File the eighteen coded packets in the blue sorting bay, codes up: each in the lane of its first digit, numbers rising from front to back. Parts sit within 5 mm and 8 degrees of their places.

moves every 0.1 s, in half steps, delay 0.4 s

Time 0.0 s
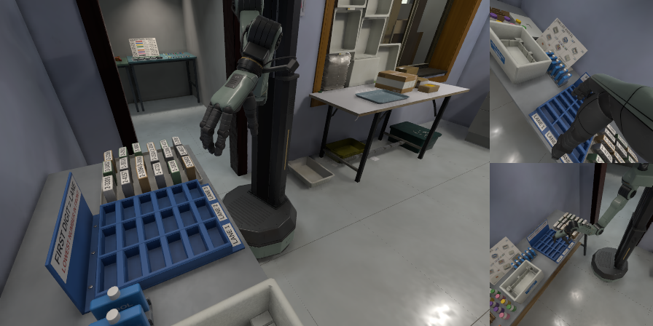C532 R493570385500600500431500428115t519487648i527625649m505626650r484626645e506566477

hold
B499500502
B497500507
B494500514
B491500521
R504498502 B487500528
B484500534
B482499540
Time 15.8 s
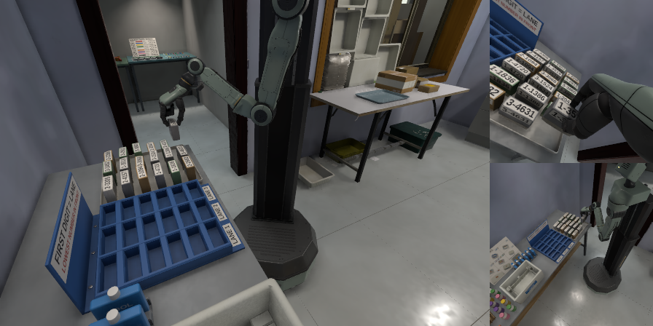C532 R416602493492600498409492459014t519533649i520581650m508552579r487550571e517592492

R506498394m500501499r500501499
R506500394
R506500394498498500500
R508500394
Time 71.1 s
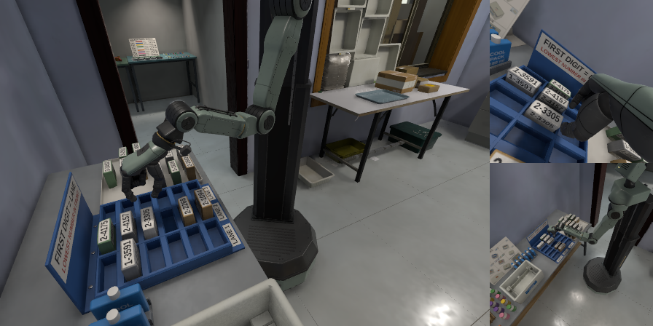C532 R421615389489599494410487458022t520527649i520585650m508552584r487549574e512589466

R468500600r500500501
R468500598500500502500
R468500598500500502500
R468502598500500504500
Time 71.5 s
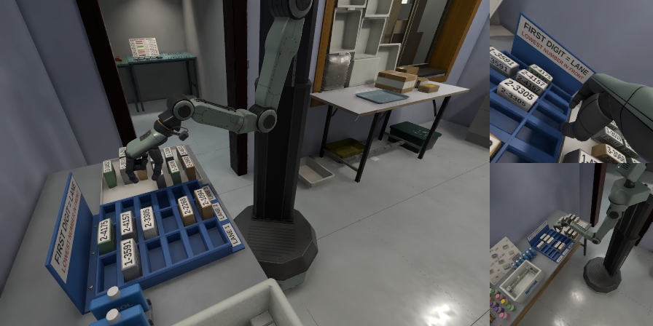C532 R414615411487599493410486458022t520527649i520585650m508552588r487549579e516591475

R468500598
R470500600500500502500
R468500600500500502500
R468500598500500502500
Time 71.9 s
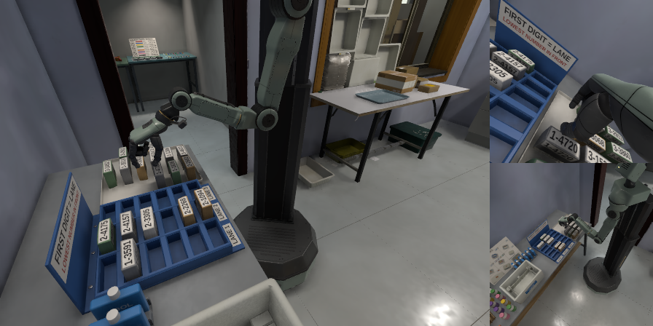C532 R407615430486599492411484458022t520527649i520585650m508552589r487549580e517592480

R468500598500500502500
R468500598500500502500
R468502596500500502500
R471504588
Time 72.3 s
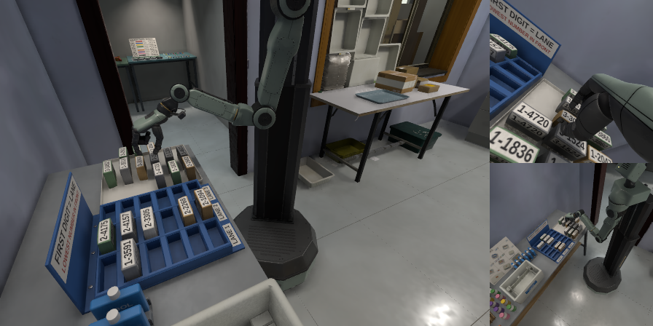C532 R401615452484598491412481457022t520527649i520585650m508552589r487549580e515592485

R478510574
R484514549
R492518525
R497512510
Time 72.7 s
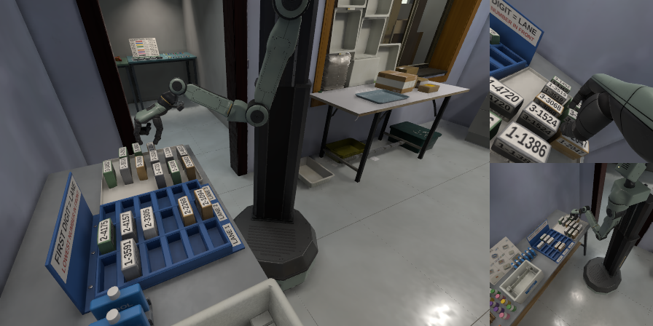C532 R394615474482598490412480457022t520527649i520585650m508552589r487549580e510591490

hold
hold
hold
R500512498502500502500
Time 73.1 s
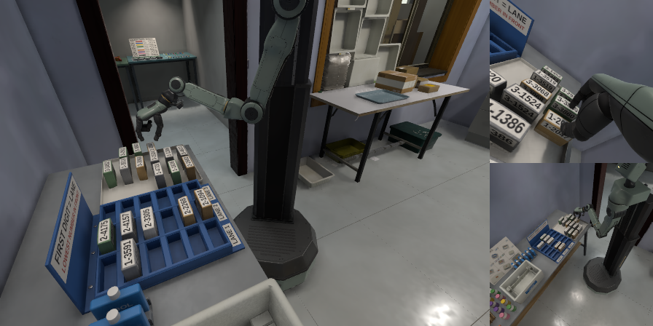C532 R390619486482598490412480457022t520527649i520585650m508552589r487549580e507590493

R500526498
R500536498500500502500
R500540500
R502536500
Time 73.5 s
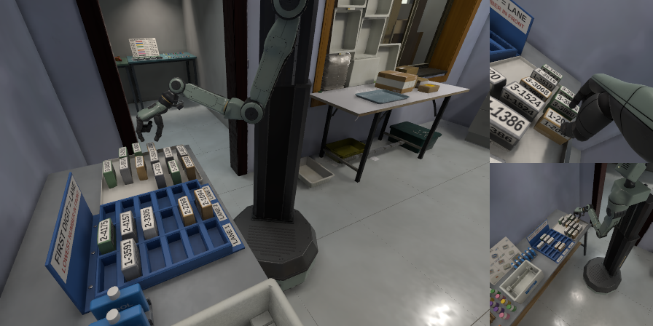C532 R390619486482598491412480457022t520527649i520585650m508552589r487549580e507590493

R502524500
R500512500
hold
hold
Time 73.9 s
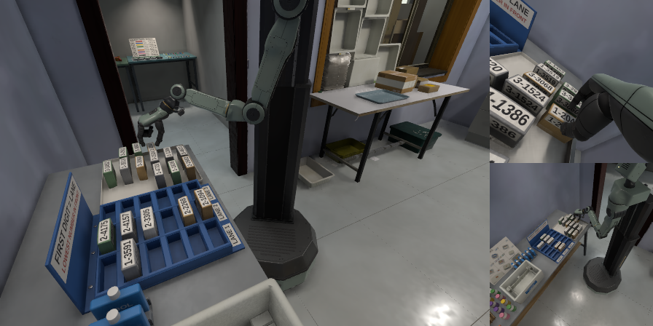C532 R390627485481598491412479457022t520527649i520585650m508552589r487549580e509590492

R500502500t500502500i500497500
R500506500t500505500i501493500
R502508500
R500508500t500505500i500496500
R500508500t500504499i500493498r500500499
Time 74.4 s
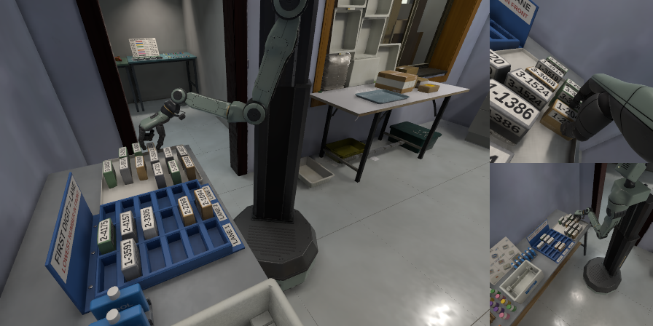C532 R390629485481598491412479457022t520527649i520585650m508552589r487549580e509590492

R500500500t501510498i502487497m500500497r500500497
R500482500t501515496i503483495m500500496r500500496
R500460500m500500496r500500496
R500430500t502517496i502484496m500500496r500500497
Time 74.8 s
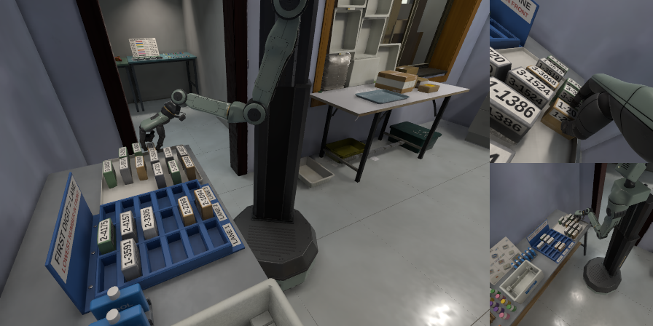C532 R390631485481598491412479457017t520531649i520581651m508552589r487549580e509590492

R500406500m500500496r500500497
R500394496m500500496r500500497
R505400486i502485496m500500496r500501497
R520434455m500500496r500501497
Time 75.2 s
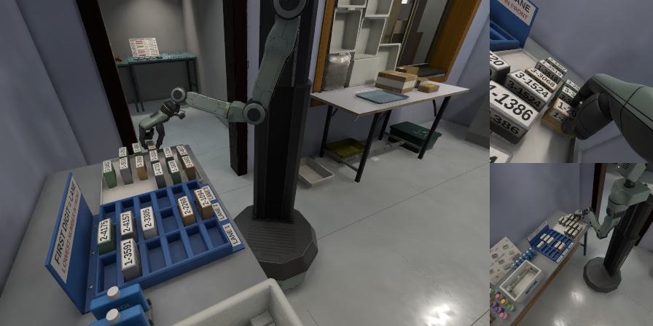C532 R390627485481598491412479457016t520531649i521578650m508552585r487549576e509590492

R536470423500500498500
R546490405m500501498r500501497
R548496401
R548500401
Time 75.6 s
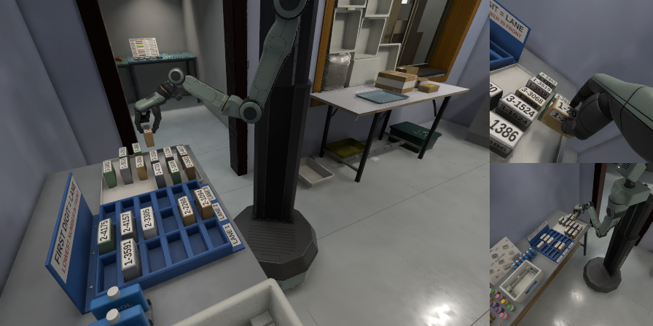C532 R391604483480598491412478457016t520530649i521578650m508552579r487549571e505589492

R546500403500498498500m500501499r499501499
R546500405
R546500403
R546498401
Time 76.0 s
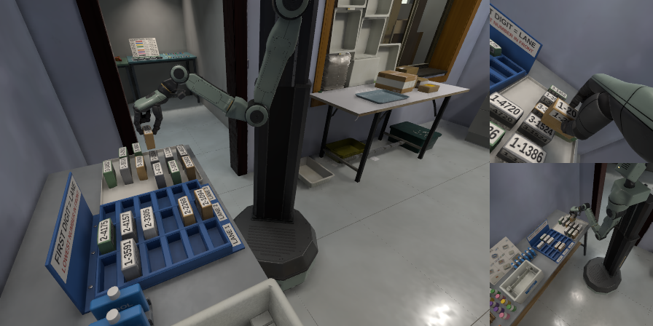C532 R401602462481598492412479457016t520530649i521578650m508553577r487550568e513592486

R546500403
R546500405500500498500
R546500405
R546498403
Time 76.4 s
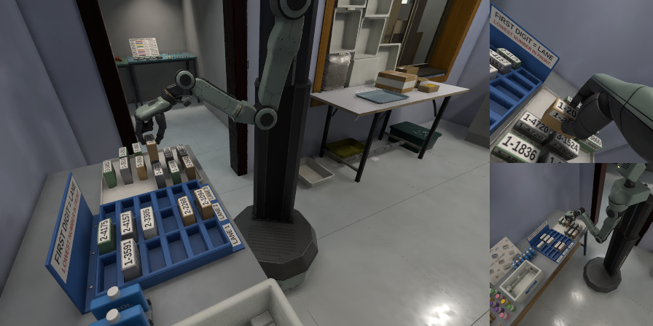C532 R409602444482598492412480457017t520530649i521578650m508554576r486551567e518592483

R546498403
R546500403
R546500403498500498500
R546500403
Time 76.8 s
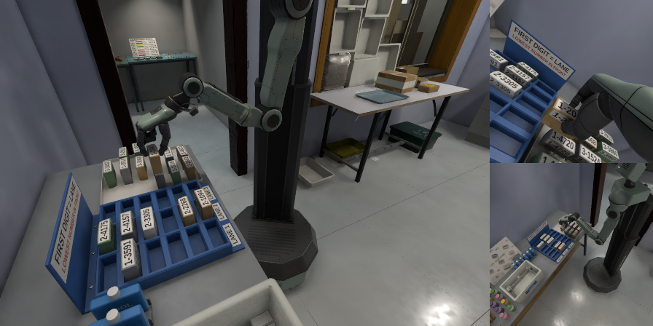C532 R420602420482598493412481457017t520530649i521578650m508554576r486551567e521593478

R546500403
R546500403
R546498403
R546498403500500498500
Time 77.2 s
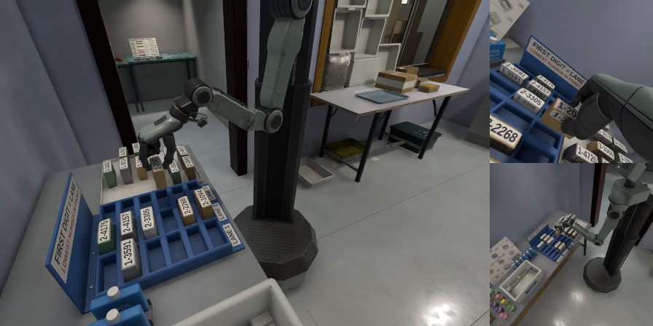C532 R430602398483598492412481457017t520530649i521578650m508554576r486551567e520591471

R546500405
R545510407
R543522413
R529546440
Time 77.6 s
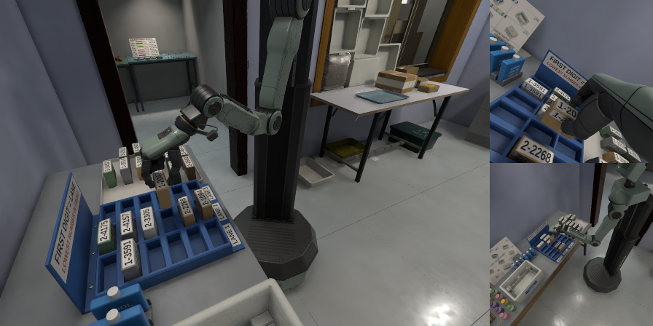C532 R439602379483598493411481457017t520530649i521578650m508554576r486551567e519590463

R515564469
R507558491
R500538500t503518496
R500518504
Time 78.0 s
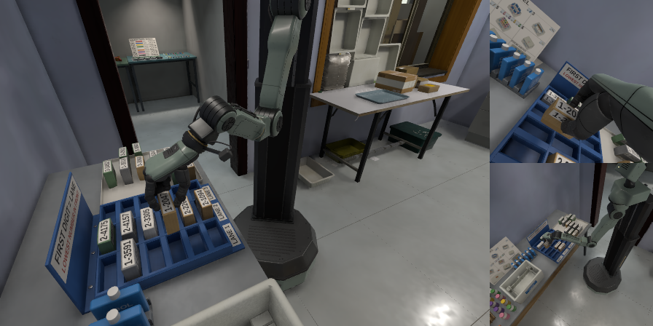C532 R449604359484598493411482458017t520530649i521578650m508554576r486551567e518586451

R500504502
hold
hold
R496506502502498498500
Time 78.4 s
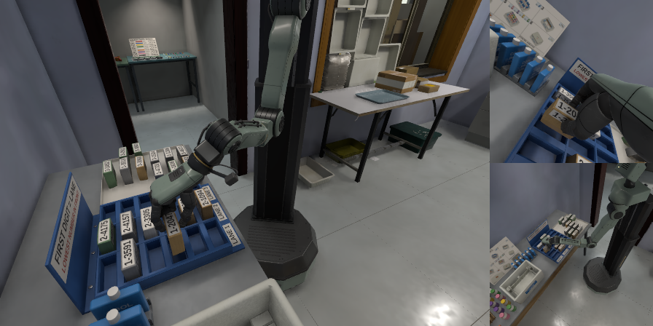C532 R451616354484598493411482457017t520531649i521578650m508554576r486551567e520586451

R494514504504498498500
R496526502
R500536500
R500544500
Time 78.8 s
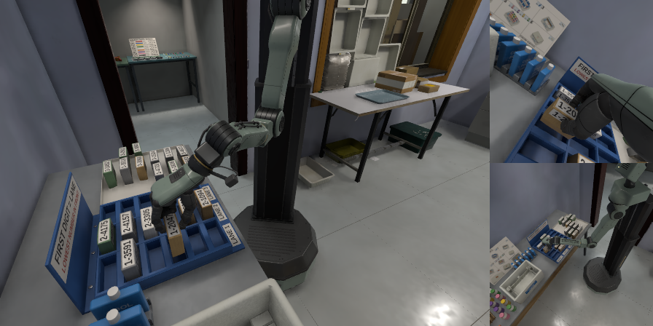C532 R451617354484599493411483457017t521531649i521579650m508554576r486551567e520586451

R500544500
R500534500
R500522500
R502510500
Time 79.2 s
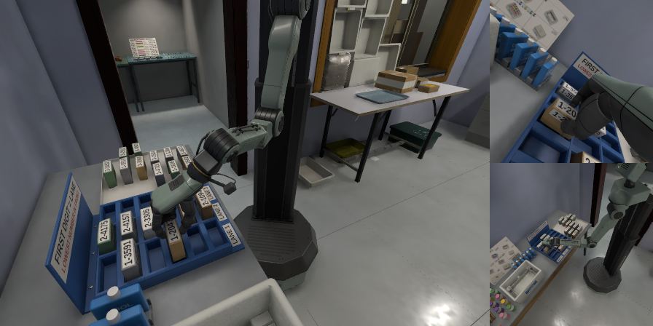C532 R450623355485599495412484456017t521531649i521579650m508554576r486551567e520586452

hold
hold
hold
Rt501513497i501489497
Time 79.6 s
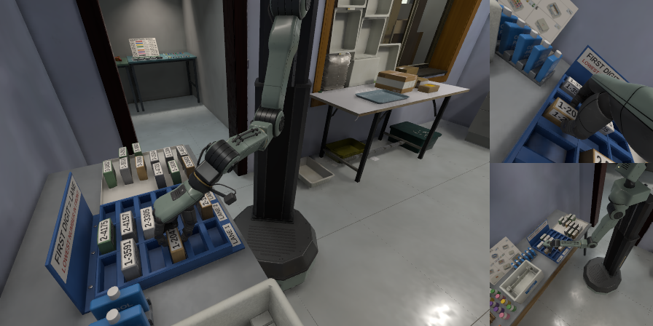C532 R450630355484599494412484456017t521531649i521579650m508554576r486551567e520587453

Rt500504499i500496499
Rt500499500i501500500
Ri501500500
Rt500499500i500501500
hold
Rt500497500i499502500
Rt500496500i499505500m500499504r500499503
Rt499498500i499504500m500499507r500499506
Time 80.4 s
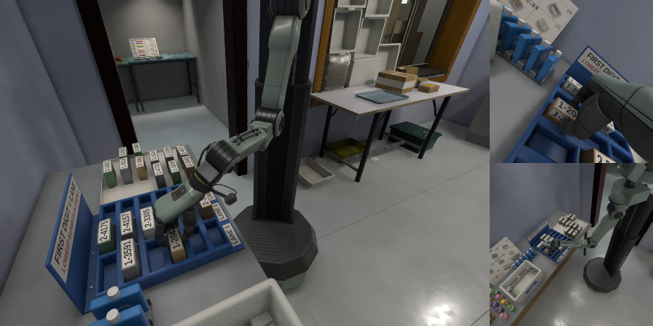C532 R450630355484599494412484456020t521529649i521581650m508554576r486551567e520587453

Rt499500500m500500507r501499506
R500496500t499502500i500500499m500500504r501499507
R500480500m500500503r500499506
R498460504i500499500m500500503r500499505
R488440521500500498500
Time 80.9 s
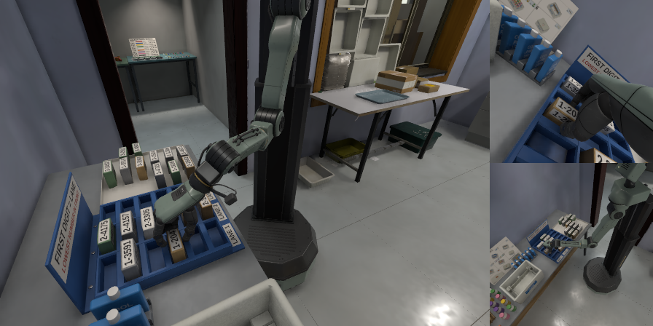C532 R450630355484599494412484456024t520526649i520586651m508553582r486550573e520587453

R479434542502500496500m500500503
R468458570502500496500
R457486591502500494500m500500502
R452500600502502494500m500500502
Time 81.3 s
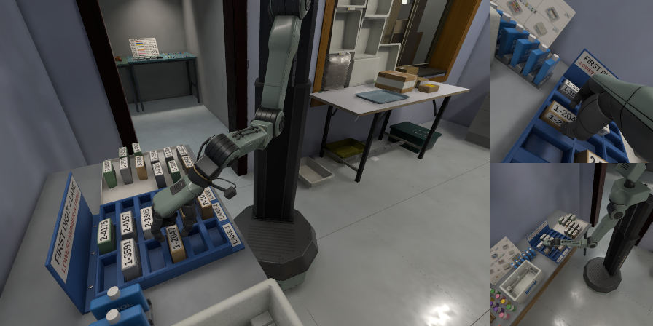C532 R449622357485599494411484456022t520528649i520585650m508553586r487549579e520587453

R452500600502502494500
R454502601502502494500
R452500599505502492500
R452500599505502492500
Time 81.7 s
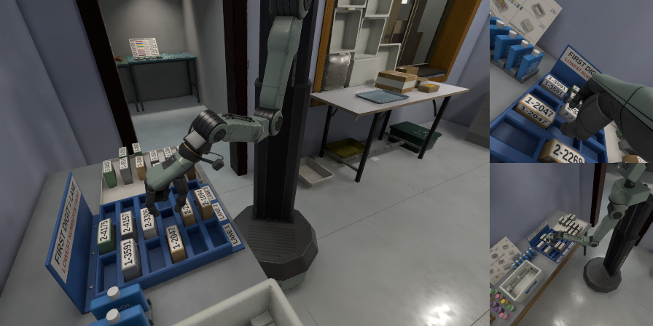C532 R441616375489599495411488456022t520528649i520585650m508553588r487549579e519590462

R454500601504502494500
R454500601502500494500
R452500599502500494500
R452500599504502494500
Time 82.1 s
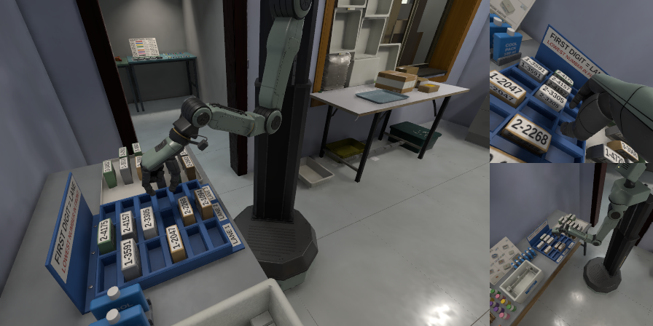C532 R431617397494600497410494457022t520528649i520585650m508553589r487549579e518591471

R454502597504502496500
R459506591502502496500
R464512579
R476518550
